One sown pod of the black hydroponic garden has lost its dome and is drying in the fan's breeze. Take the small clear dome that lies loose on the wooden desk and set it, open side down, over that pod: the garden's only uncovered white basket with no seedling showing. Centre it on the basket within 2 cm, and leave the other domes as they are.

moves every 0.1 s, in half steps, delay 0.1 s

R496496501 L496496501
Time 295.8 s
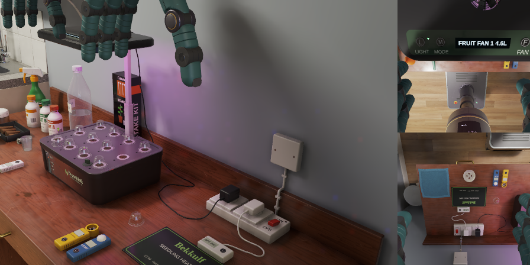C522 R478536430500600501430500571202t500381732i537616735m500616735r463616735e386416372 L391539547500600500571500429202t500620732i537383734m500383734r463383734e290413516

Ri500504499r500504499
Ri500517493r500517493
Ri500527487r500527487
Ri500536478r500536478
hold
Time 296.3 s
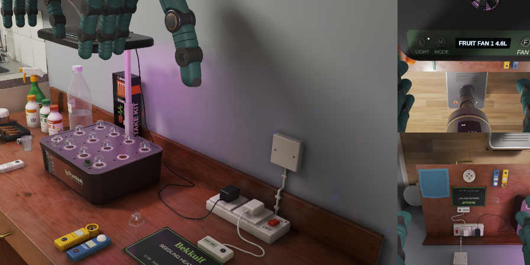C522 R478536430500600501430499571202t500381732i537632728m500616735r463632728e386416372 L391539547500600500571500429202t500620732i537383734m500383734r463383734e290413516

Ri500518487r500518487
Ri500510492r500510492
Ri500506495r500506495
Rt500501500
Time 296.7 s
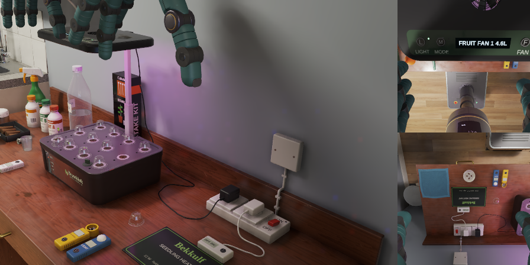C522 R478536430500600501430499571202t500380732i537661709m500616735r463661709e386416372 L391539547500600500571500430202t500620732i537383734m500383734r463383734e290413516

R495504505500502500500t500506500m500494500 L496498499
R495516513498506500500t500511500m500489500
R493534524496514503500t500511500m500489500
R491548537497520505500t500510499m500489499
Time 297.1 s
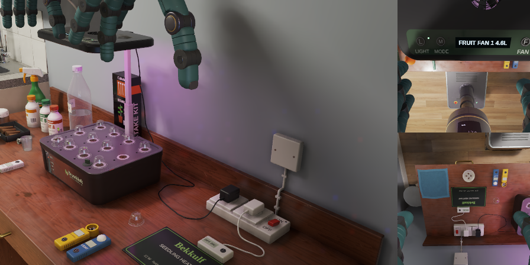C522 R477538432500600500431500573194t500387732i537664707m500610735r463664707e388417372 L391539546500600500571500430202t500620732i537383734m500383734r463383734e290413516

R489562547497526507500t500507500m500489500
R489568553496530509500t500506500m500489500
R487568556496534509500t500506500m500488500
R487566556496536509500t500507500m500489500
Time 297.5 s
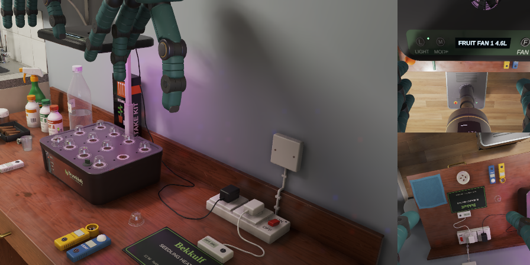C522 R476551441494600498447499584170t500397732i537664707m500595735r463664707e398423377 L391539547500600500571500429202t500620732i537383734m500383734r463383734e290412516

R488562551498536509500t500508500m500489500
R490560549500534510500t500508500m500488500
R489558547502534510500t500508499m500488500
R489558547502534510500t500509499m500488500 L498496498
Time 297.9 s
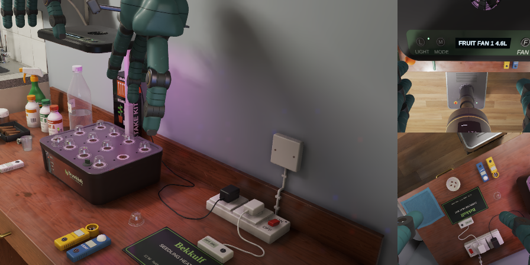C522 R474565452485599497472498596146t500406733i537664707m500581735r463664707e409433386 L391539547500600500571500429202t500620732i537383734m500383734r463383734e290412516

R489556547502534508500t500509500m500488500
R489556545504534509500t500509500m500488500
R489554543504536509500t500510500m500488500
R490554541504536509500t500511500m500488500
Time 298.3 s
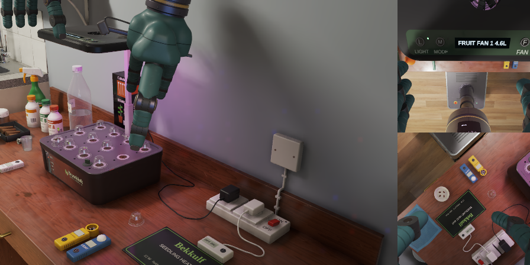C522 R472578462476597502498497600121t500416732i537664707m500566735r463664707e418442392 L391539546500600500571500429202t500620732i537383734m500383734r463383734e290412516

R490554543506536509500t500511500m500488500e532548508
R490554541508536509500t500510500m500488500
R490556539508536509500t500510500m500495500
R490556539508534509500t500511500m500495500
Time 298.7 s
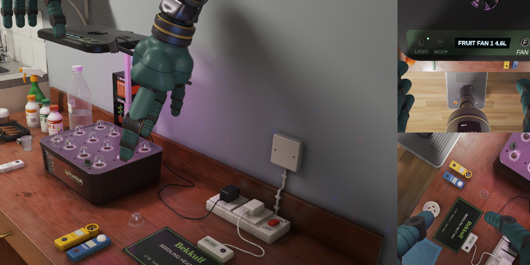C522 R470591471470595511526496597095t500428732i537664707m500551735r463664707e424451395 L391539546500600500571500429202t500620732i537383734m500383734r463383734e290412516

R490556539509536506500t500512500
R490556539509536506500t500512500
R489558537509536506500t500512500
R487560537511536506500t500501500m500498500
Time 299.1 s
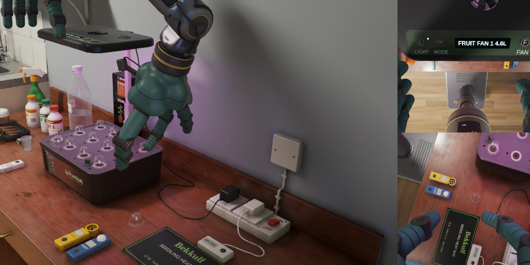C522 R468603480469592524550495586077t500441732i537664707m500547735r463664707e428459396 L391539546500600500571500429202t500620732i537383734m500383734r463383734e290412516

R489562537511536506500t500504499i500496503m500490498r500496503 L496498501
R489562535513536503500t500503500i500501500m500499500r500501500
R487568535513536503500t500505500m500502500
R487572535513538503500t500505500
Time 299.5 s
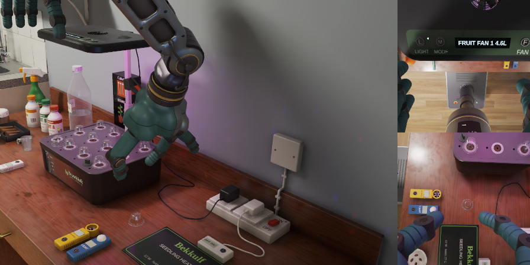C522 R467617489471588537572494570066t500447732i537662708m500541734r463662708e432467394 L391539547500600500571500429202t500620732i537383734m500383734r463383734e290412516

R488572533513536503500
R492570528512532500500
R492564522510524498500
R491554516506516499500
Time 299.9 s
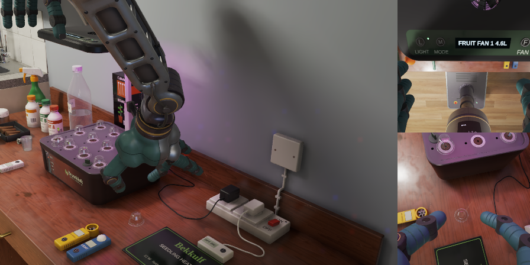C522 R465633497479584550587493549066t500451732i537665706m500545734r463665706e436478392 L391539547500600500571500429202t500620732i537383734m500383734r463383734e290412516

R494540511504508499500
R497528507 L496496501
R498514502
R498502500
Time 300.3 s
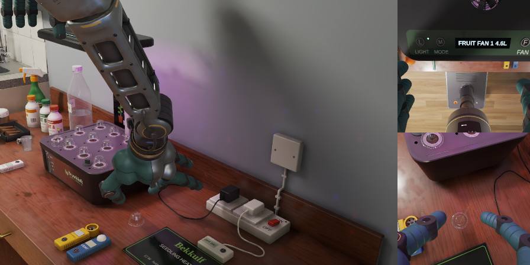C522 R464644500482583554590492542066t500451732i537665706m500545734r463665706e438487391 L391539547500600500571500429202t500620732i537383734m500383734r463383734e290412516

hold
hold
hold
hold
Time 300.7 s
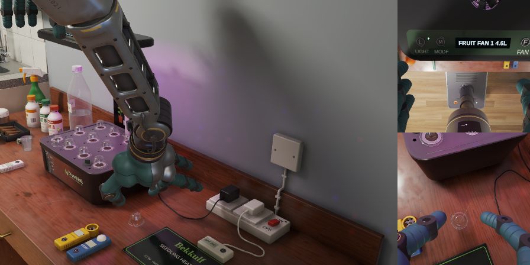C522 R464644500483583554590491542066t500451732i537665706m500545734r463665706e439487391 L391539547500600500571500429202t500620732i537383734m500383734r463383734e290412516

R496494501
R494492501
hold
hold
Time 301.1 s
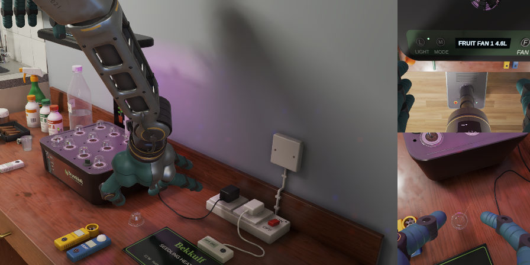C522 R464644500483583554590491542066t500451732i537665706m500545734r463665706e439487391 L391539547500600500571500429202t500620732i537383734m500383734r463383734e290412516

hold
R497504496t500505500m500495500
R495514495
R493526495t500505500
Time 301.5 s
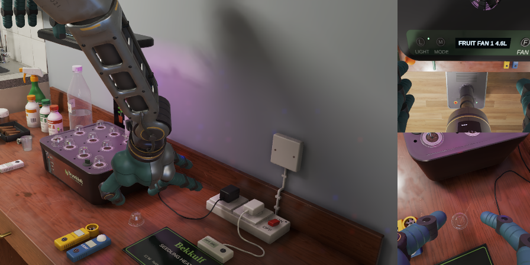C522 R464644500483583554590491542064t500452732i537665706m500545734r463665706e439487391 L391539547500600500571500429202t500620732i537383734m500383734r463383734e290412516

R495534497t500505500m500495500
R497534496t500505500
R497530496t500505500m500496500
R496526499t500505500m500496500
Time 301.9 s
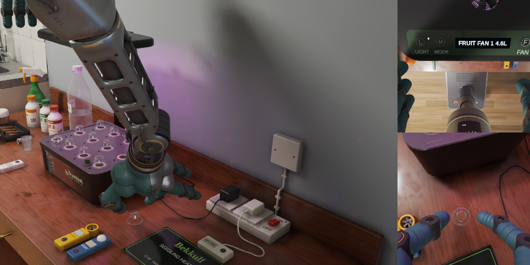C522 R463652499483583554590492542051t500458732i537665706m500538734r463665706e440493391 L391539547500600500571500429202t500620732i537383734m500383734r463383734e290412516

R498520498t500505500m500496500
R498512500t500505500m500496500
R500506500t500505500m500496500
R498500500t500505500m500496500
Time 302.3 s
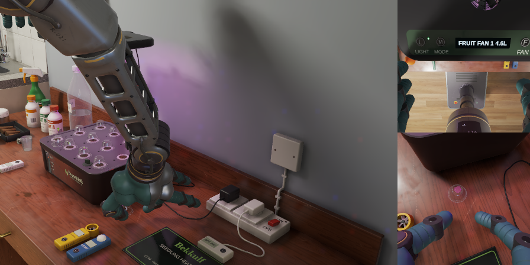C522 R463657499483582554590492542041t500464732i537665706m500534734r463665706e441498391 L391539547500600500571500429202t500620732i537383734m500383734r463383734e290412516

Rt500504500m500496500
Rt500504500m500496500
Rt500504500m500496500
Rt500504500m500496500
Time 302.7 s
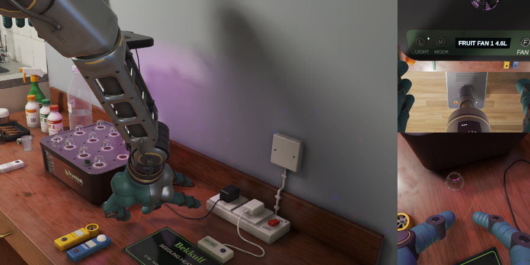C522 R463658499483583554590491542031t500469732i537665706m500529734r463665706e441498391 L391539547500600500571500429202t500620732i537383734m500383734r463383734e290412516

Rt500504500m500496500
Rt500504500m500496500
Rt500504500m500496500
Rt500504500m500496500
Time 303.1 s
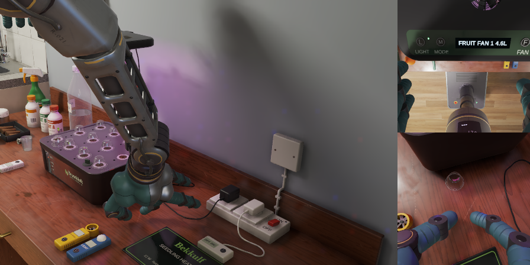C522 R463658499483583554590491542022t500474732i537665706m500524734r463665706e441498391 L391539547500600500571500429202t500620732i537383734m500383734r463383734e290412516

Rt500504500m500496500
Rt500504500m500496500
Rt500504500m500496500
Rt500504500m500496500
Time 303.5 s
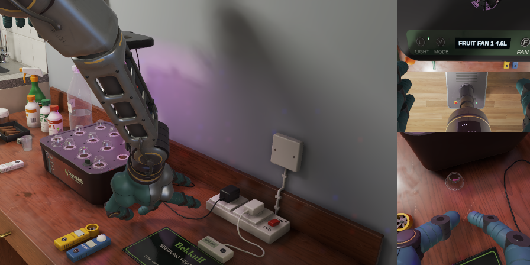C522 R463657499483583554590491542012t500478732i537665706m500519734r463665706e441498391 L391539547500600500571500429202t500620732i537383734m500383734r463383734e290412516

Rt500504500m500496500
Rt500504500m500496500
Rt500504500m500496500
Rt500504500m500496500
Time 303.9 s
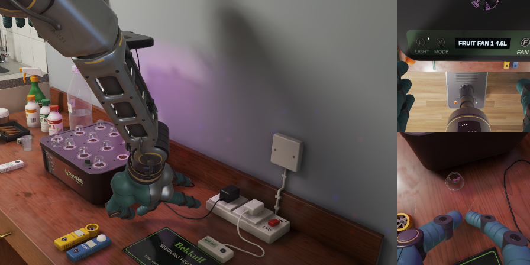C522 R463657499483583554590491542003t500483731i537665706m500515734r463665706e441498391 L391539547500600500571500429202t500620732i537383734m500383734r463383734e290412516

R495492505t500492500m500507500
R487486515500498500500t500486500m500514500
R477476527500494500500t500481500m500519500
R469466539500488498500t500481500m500519500
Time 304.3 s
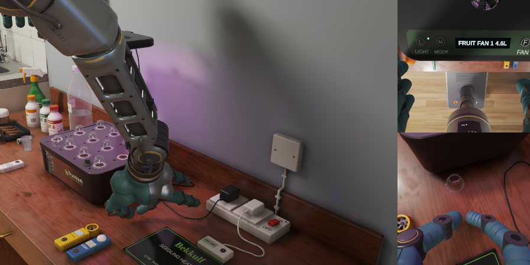C522 R462657500483582554590491542011t500479732i537665706m500519734r463665706e441497392 L391539547500600500571500430202t500620732i537383734m500383734r463383734e290412516

R465460548500484498500t500481500m500518500
R462460553500484500500t500484500m500515500
R463464550500484500500
R470470541500486500500
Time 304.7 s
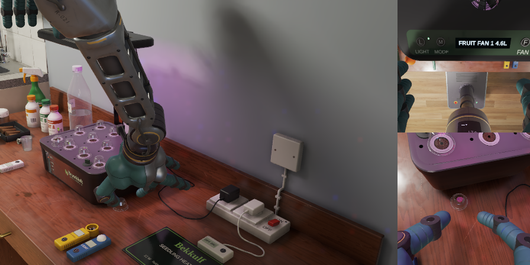C522 R456650509478583552586491551056t500457732i537665706m500541734r463665706e440492399 L391539547500600500571500429202t500620732i537383734m500383734r463383734e290412516

R476478532500492500500
R482488520500496502500
R488494513
hold
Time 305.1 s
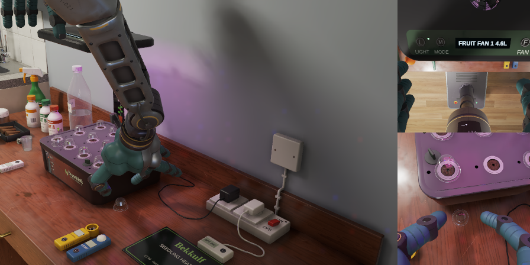C522 R450646516474583550582491557065t500452732i537665706m500545734r463665706e439490406 L391539547500600500571500429202t500620732i537383734m500383734r463383734e290412516

hold
hold
hold
R496508499t500505500m500495500
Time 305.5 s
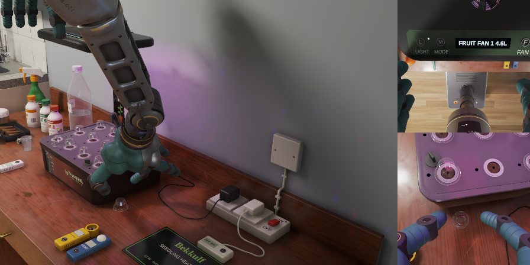C522 R450646517474582550582491557065t500452732i537665706m500546734r463665706e439490406 L391539547500600500571500430202t500620732i537383734m500383734r463383734e290412516

R496520499
R496532499500500498500
R496536501t500505500m500496500
R496534499t500505500m500496500
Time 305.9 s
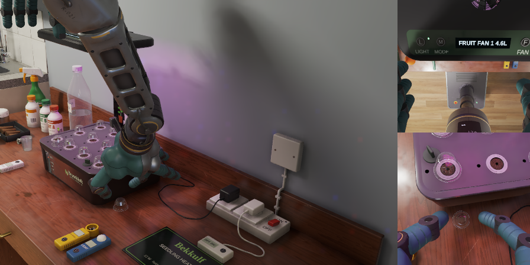C522 R450650517474583550582491557057t500456732i537665706m500541734r463665706e439493407 L391539547500600500571500429202t500620732i537383734m500383734r463383734e290412516

R496526499m500496500
R498516498t500504500m500496500
R498508500t500504500m500496500
Rt500504500m500496500
